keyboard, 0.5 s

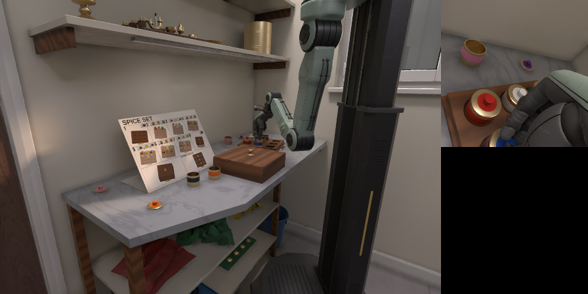R 230 321 1396, -5 100 -5, -23 4 97, 6, tips 20 41 149, 31 65 150, 8 67 150, -14 52 67. Base. Camera 402, 0 27 96, 100 0 0

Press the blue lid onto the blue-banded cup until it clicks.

> f14 x6
